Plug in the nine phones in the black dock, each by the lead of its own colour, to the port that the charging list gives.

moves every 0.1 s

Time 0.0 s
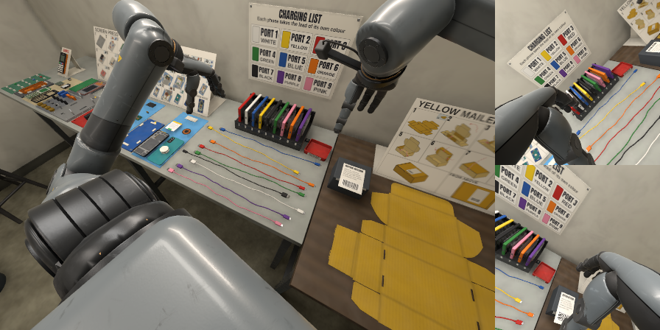C551 R561568343500600499564501577096t517487622i529606624m506607625r482607621e599526253 L469576372500600501436500423096t517513622i529394623m506393625r482393621e407587306 E540551

hold
B500500506
B500500521
R499500500 L499500500 B500500540
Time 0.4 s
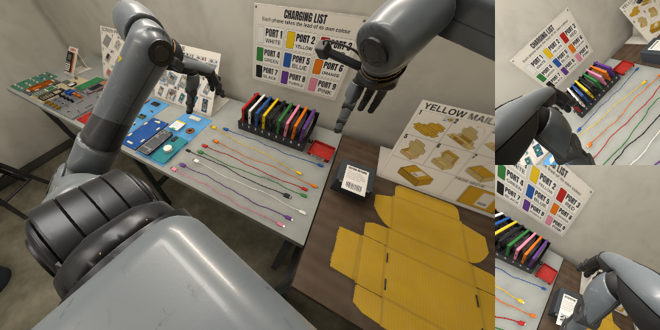C551 R561568343499600499564501576096t517487622i529606624m506607625r482607621e599526251 L469576372499600501436500423096t517513622i529394623m506393625r482393621e408587307 E540551

R497500501 L497500500 B500500553
B500500552
B500500539
B500500519
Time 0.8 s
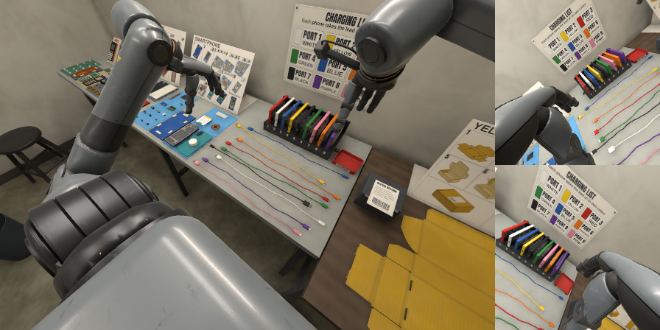C551 R561568343500600499564501577096t517487622i529606624m506607625r482607621e600526252 L469576372500600501436501423096t517513622i529394623m506393625r482393621e409587306 E540551

R504500498 L504499499
R505500498 L505499499 B500500498
B500500500
B500500504
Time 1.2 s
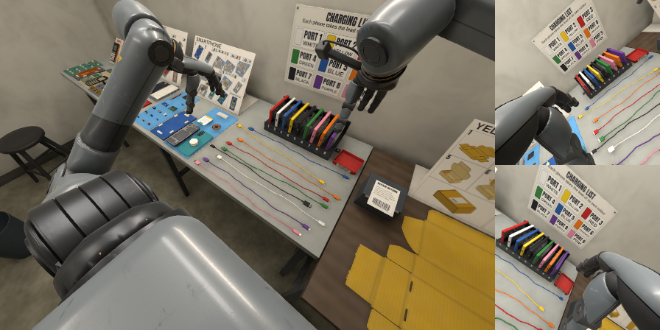C551 R561568343500600499564501576096t517487622i529606624m506607625r482607621e599526253 L469576372500600501436500423096t517513622i529394623m506393625r482393621e407587306 E540551

B500500507
B500500510
B500500511
B500500512
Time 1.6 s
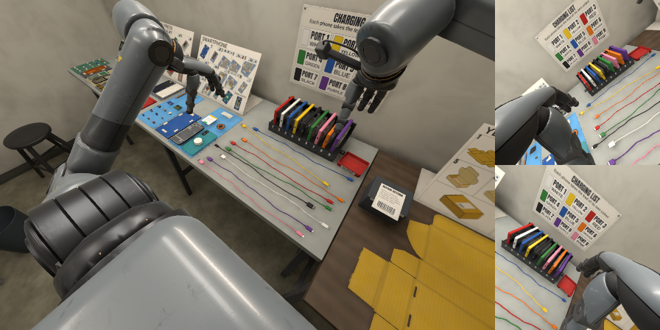C551 R561568343500600499564501577096t517487622i529606624m506607625r482607621e600526252 L469576372500600501436500423096t517513622i529394623m506393625r482393621e407587306 E540551

B500500512
B500500513
B500500514
B500500515
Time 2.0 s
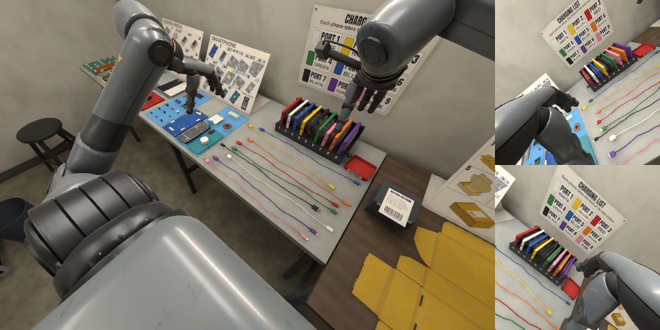C551 R561568343500600499564501577096t517487622i529606624m506607625r482607621e600526252 L469576372500600501436500423096t517513622i529394623m506393625r482393621e408587306 E540551

B500500516
B500500516
B500500517
B500500517
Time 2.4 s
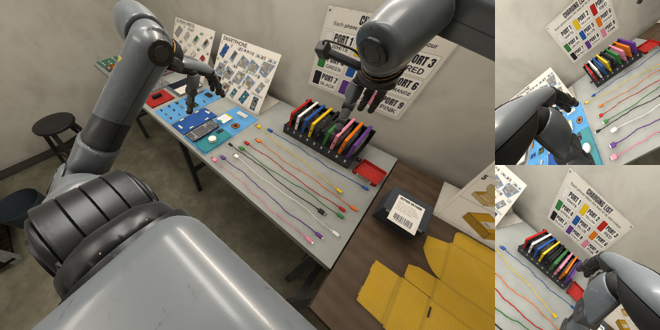C551 R561568343500600499564501577096t517487622i529606624m506607625r482607621e600526252 L469576372500600501436500423096t517513622i529394623m506393625r482393621e408587306 E540551

B500500518
B500500518
B500500518
B500500517
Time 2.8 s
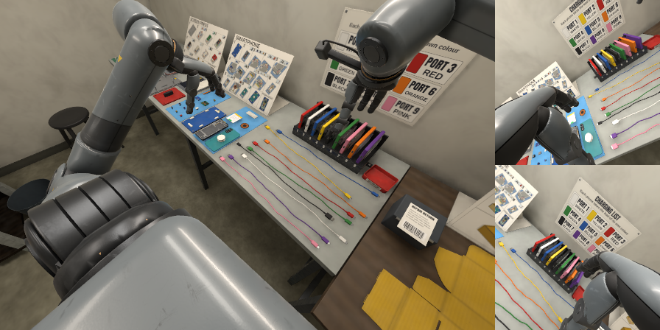C551 R561568343500600499564501577096t517487622i529606624m506607625r482607621e600526252 L469576372500600501436500423096t517513622i529394623m506393625r482393621e408587306 E540551

B500500517
B500500517
B500500517
B500500516
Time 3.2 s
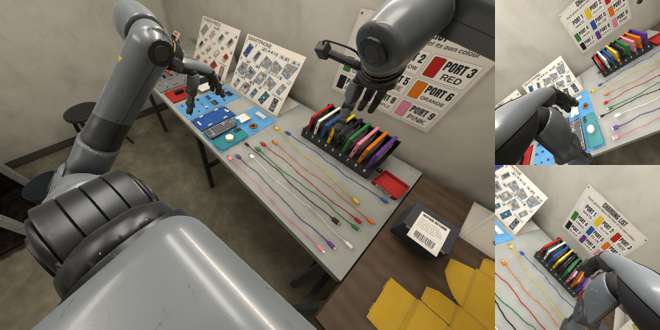C551 R561568343500600499564501577096t517487622i529606624m506607625r482607621e600526252 L469576372500600501436500423096t517513622i529394623m506393625r482393621e408587306 E540551

B500500515
B500500514
B500500513
B500500512
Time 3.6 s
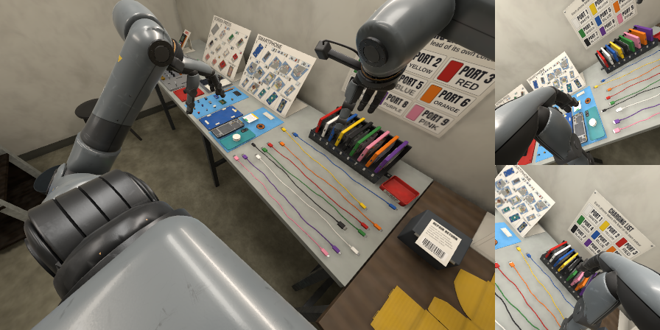C551 R561568343500600499564501577096t517487622i529606624m506607625r482607621e599526253 L469576372500600501436500423096t517513622i529394623m506393625r482393621e407587306 E540551

B500500511
B500500509
B500500508
B500500507
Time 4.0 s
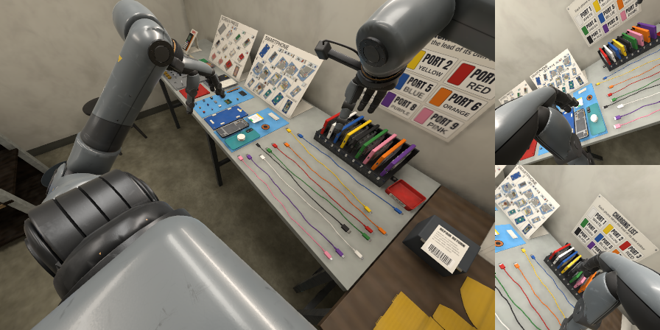C551 R561568343500600499564501577096t517487622i529606624m506607625r482607621e600526252 L469576372500600501436500423096t517513622i529394623m506393625r482393621e407587306 E540551

B500500505
B500500503
B500500502
hold
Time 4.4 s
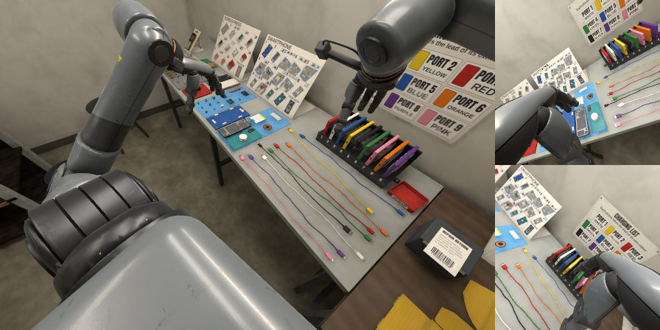C551 R561568343500600499564501577096t517487622i529606624m506607625r482607621e599526253 L469576372500600501436500423096t517513622i529394623m506393625r482393621e407587306 E540551

hold
hold
hold
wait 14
B499500502
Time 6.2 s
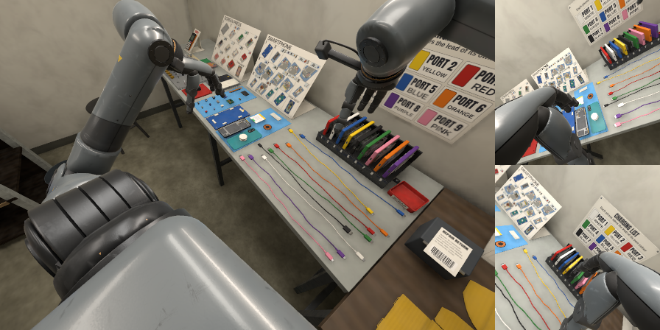C551 R561568343500600499564501577096t517487622i529606624m506607625r482607621e599526253 L469576372500600501436500423096t517513622i529394623m506393625r482393621e407587306 E540551

B497500509
B492500522
L498500499 B487500537
R496498499 B483499551
